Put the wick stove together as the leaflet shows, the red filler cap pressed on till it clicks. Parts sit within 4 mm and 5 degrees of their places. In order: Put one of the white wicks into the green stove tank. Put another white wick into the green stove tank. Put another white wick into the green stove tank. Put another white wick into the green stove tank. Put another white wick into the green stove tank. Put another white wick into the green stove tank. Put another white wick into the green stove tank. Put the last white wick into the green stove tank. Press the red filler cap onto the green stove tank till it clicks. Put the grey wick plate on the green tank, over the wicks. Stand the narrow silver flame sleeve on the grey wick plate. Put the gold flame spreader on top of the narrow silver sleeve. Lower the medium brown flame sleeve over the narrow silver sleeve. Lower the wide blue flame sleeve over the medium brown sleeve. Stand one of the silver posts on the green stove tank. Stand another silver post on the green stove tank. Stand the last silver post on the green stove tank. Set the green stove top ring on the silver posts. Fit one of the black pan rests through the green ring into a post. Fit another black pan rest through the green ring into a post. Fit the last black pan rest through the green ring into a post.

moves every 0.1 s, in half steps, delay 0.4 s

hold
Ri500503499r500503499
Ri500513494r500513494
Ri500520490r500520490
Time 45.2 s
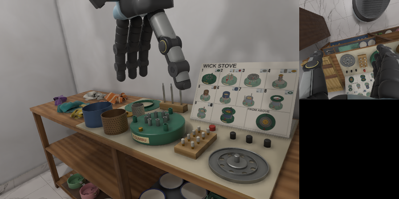C516 R497508351500600500450500587152t500408676i530590678m500590678r470590678e444336354

Ri500527483r500527483
Ri500521485r500521485
Ri500513490r500513490
Ri500507494r500507494
hold
Ri500501499r500501499
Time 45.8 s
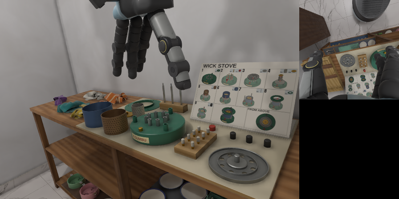C516 R497508351500600500450500587152t500407676i530618662m500590678r470618662e444336354

R500490500500502500500t500504500m500497500
R500476502500506500500t500507500m500493500
R512468524500512500500t500510500m500490500
R532472561500518500500t500510499m500490499
R549482592500520500500t500509499m500490499
R555492603500518500500t500508500m500490500
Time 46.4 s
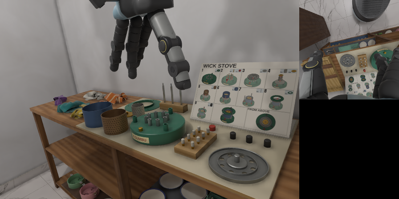C516 R497507351500600500451500587152t500410676i530625657m500588678r470625657e443335354

R554496605500516500500t500507500m500490500
R553498605500516500500t500507500m500490500
R554498605500518500500t500507500m500489500
R554500605500520500500t500507500m500489500e519526578
R556498605500520500500t500508499m500489500e517528578
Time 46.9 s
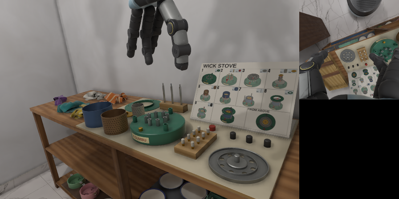C516 R506502369500600500465500594124t500424676i530625657m500571678r470625657e445336369

R554498605500518500500t500508500m500489500
R554498605500518500500t500509500m500489500
R555498603500518498500t500509500m500489500
R556498605500518498500t500509500m500489500
R554500605500516498500t500509500m500488500
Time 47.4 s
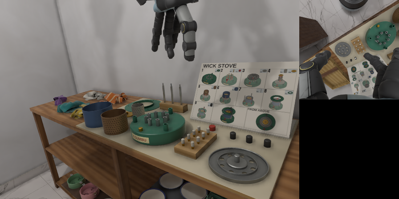C516 R519502393500600500479500598099t500433676i530625657m500556678r470625657e449341384

R553504603500516500500t500509500m500488500
R552510597500520500500t500510500m500488500
R538522572500518498500t500511500m500489500
R518532536500514498500t500511500m500494500
R503528507t500512500m500495500
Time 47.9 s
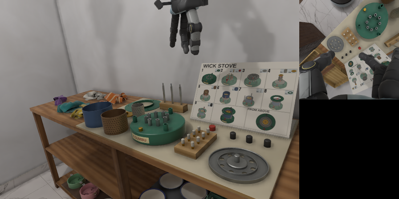C516 R534501423500600500497500600067t500447676i530625657m500537678r470625657e454353404

Rt500512500m500496500
Rt500512500
Rt500512500m500498500
Rt500503499i500499501m500494499r500499501
Rt500501500i500499500m500499500r500499500
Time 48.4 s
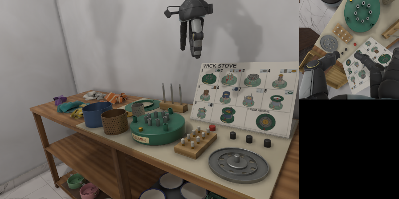C516 R540507435499600500508500600039t500462676i530625657m500524678r470625657e457361411

Rt500503500i500500499r500500499
R498506500t500505499i500499500m500495498r500499500
R498514500500502500500t500511497i500497503m500485495r500497503e497514506
R500524500t500502500i500501500m500502501r500501500e497524506
R500532500500500500500e497534504
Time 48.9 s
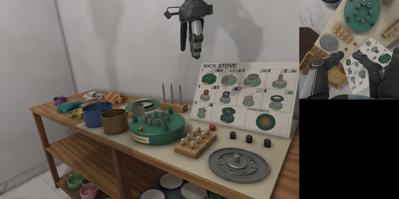C516 R540507435500600500508500600024t500472676i530624658m500519678r470624658e457361410

R500540502e500540502
R498550500e502548500
R500556500e504552501
R500554500m500501500e504550501
R500544500e500544500
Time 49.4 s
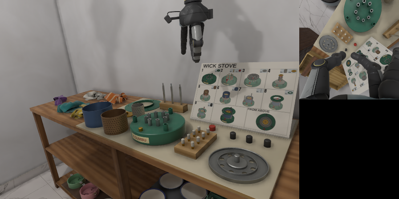C516 R540512435500600500509500600018t500477675i530624657m500519678r470624657e457368411

R500542500e500542500
R500540500e500542500
R500540500e500542500
R500540500e498542500
R498546500e500546500
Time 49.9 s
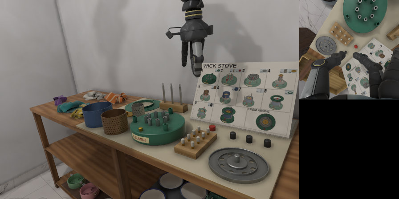C516 R540525435500600500509500600021t500477676i530625657m500521678r470625657e458380411

R500546500e500546500
R502546500e500544500
R500542500e500542500
R498540500e500540500
R500538500e498540500
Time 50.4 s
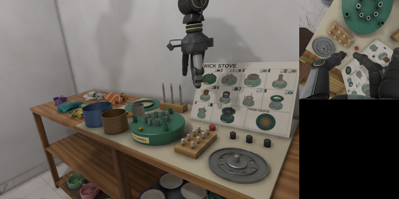C516 R540535435500600500509500600021t500477676i530625657m500522678r470625657e458389411

R500542500e500544500
R500546500e500546500
R500546500e500546500
R500544500e500544500
R500542500e500542500
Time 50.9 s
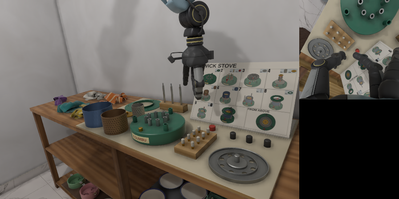C516 R540546435500600500509500600021t500477676i530625657m500522678r470625657e458400411

R500540500e500540500
R500538500e498540500
R500542500e500544500
R500544500e500544500
R500544500e500542500
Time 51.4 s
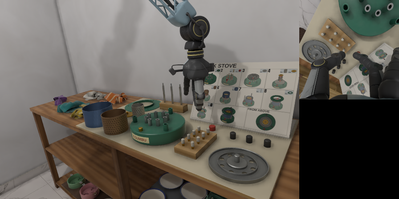C516 R540559435500600500509500600021t500477676i530625657m500522678r470625657e458413411

R500538500e498538500
R498530500e496534499
R500522500e494528499
R500514500
hold
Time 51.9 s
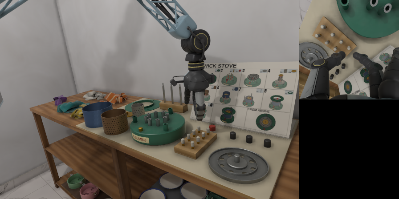C516 R540569435500600500509500600021t500477676i530625657m500522678r470625657e458424411

hold
hold
hold
hold
R498506500
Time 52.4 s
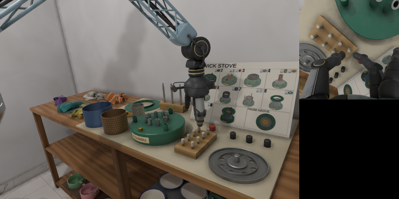C516 R540573435500600500509500600021t500477676i530625657m500522678r470625657e457427411

R498516500
R498528500
R500534500
R500530500
R500524500
R500514500
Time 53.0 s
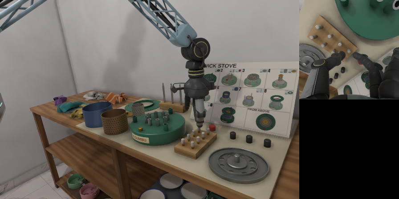C516 R540575435500600500509500600021t500477676i530625657m500522678r470625657e457428411

hold
hold
hold
Rt500503500m500496500
Rt500505500m500494500
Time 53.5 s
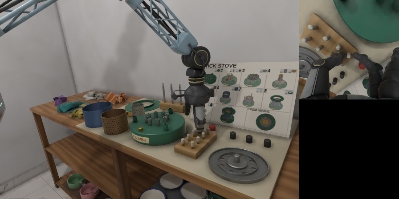C516 R540581435500600500509500600021t500477676i530625657m500522678r470625657e460432412

hold
Rt500505500m500494500
Rt500505500m500494500
Rt500505500m500494500
Rt500503499i500498501m500493497r500498501
Rt500507496i500494505m500486493r500494505
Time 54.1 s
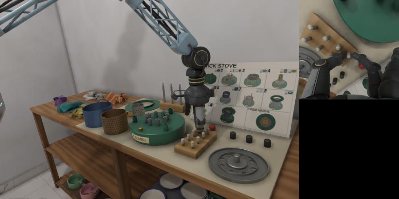C516 R540581435500600500509500600013t500480676i530625657m500517678r470625657e460432412

Rt500511494i500493506m500480490r500493506
Ri500492506m500482491r500492506
R500492500t500512495i500492506m500481491r500492506
R500480500i500492506r500492506
R500458500i500492505r500492505
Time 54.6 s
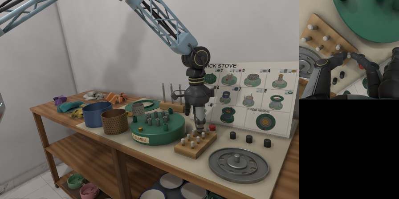C516 R540581435500600500509500600007t500483676i530622659m500513678r470622659e460432412

R500436500i500492505r500492505
R484426507502496500500i500492505r500492505
R458430519502490500500i500492505r500492505
R432442531502486500500i500492504r500492504
R418452540502488500500
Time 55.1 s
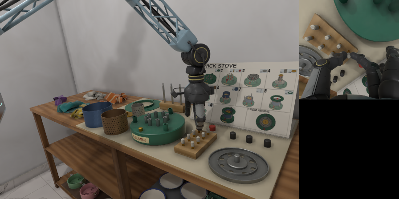C516 R540576435500600500509500600006t500483675i530608669m500513678r470608669e457428411

R411460543502492500500
R411466543502494500500i500497501r500497501
R413476542502492502500e447458515
R422490537502488502500
R444508527502488502500
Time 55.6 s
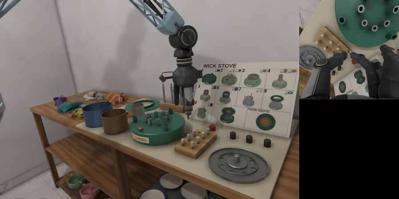C516 R528561441501600502501498600006t500483675i530597675m500513678r470597675e447415410

R473522514
R493524503
hold
hold
R500498500500498500500
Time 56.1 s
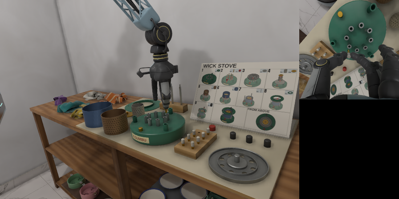C516 R508557450501600504493496600006t500483675i530595676m500513678r470595676e436405413

hold
R500502500
R500504498502500500500
R500510498504500501500
R500514498
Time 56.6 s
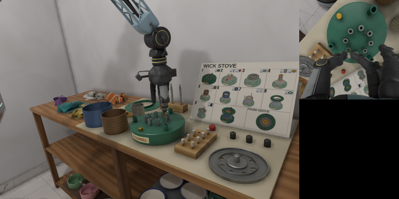C516 R507560451500600504491496600006t500483675i530595676m500513678r470595676e437406413

R500518498
R500522500
R500526500
R500526500
R500522500
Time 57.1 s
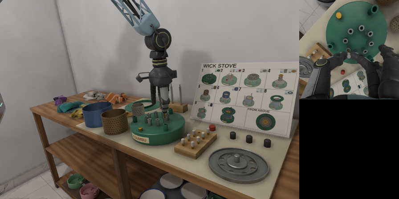C516 R507562450499600505491495599006t500483675i530595676m500513678r470595676e438407412

R500512500
hold
hold
Rt500509497m500486494
Rt500503499m500495498
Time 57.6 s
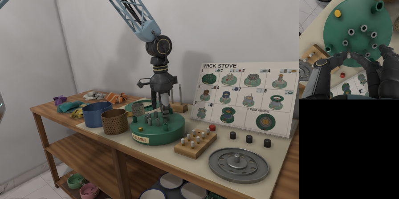C516 R507568450499600505491495599006t500483675i530595676m500513678r470595676e441410413

Rt500499500m500501500
hold
Rt500499500
Rt500499500m500500499
Rt500497500m500502500
Rt500494500i500510495m500508500r500510495
Rt500494500i500519489r500519489
Rt500496500i500520488m500504500r500520488
R500498500t500499500i500518488r500518488
R500488500
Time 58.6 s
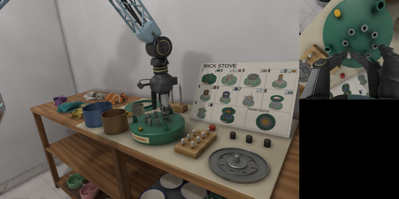C516 R507568450499600505491495599012t500480675i530595676m500516678r470595676e442411413

R503474496i500507494r500507494
R518464489i500504496r500504496
R541464477498500500500
R565482463496500499500
R581504453
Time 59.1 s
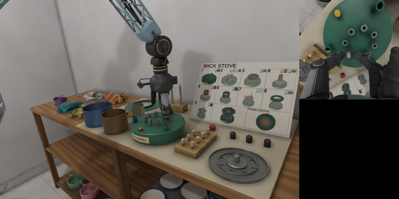C516 R508566450499600505491495599023t500476675i530622660m500522678r470622660e441409413

R588518449
R590522449498500500500
R588522449e549550488
R588524451496500499500e548554490
R583530456e546556490
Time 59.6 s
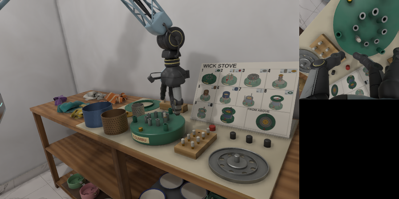C516 R521563443500600504491496600022t500476675i530624657m500522678r470624657e444411409

R570536460496502497500e543556489
R541536477e529542497
R516532491498500498500
R502518500
hold
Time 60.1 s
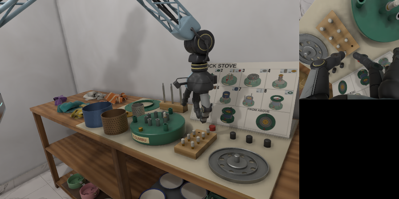C516 R545570429499600501491499600022t500476675i530624657m500521678r470624657e460428405

hold
R498500500
hold
R500508500
R500518500
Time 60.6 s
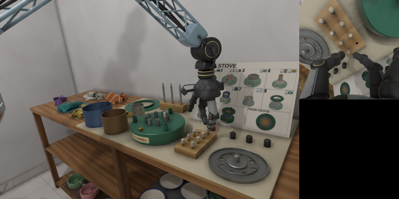C516 R547574428500600500491500600022t500476675i530624657m500521678r470624657e462431405

R498530498
R500534498
R500526500
R500514502
hold
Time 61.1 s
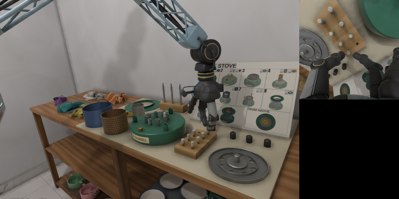C516 R547578428500600500491500600022t500476675i530624657m500521678r470624657e463433405

hold
hold
Rt500501500m500498500
Rt500504500m500495500
hold
Rt500504500m500495500
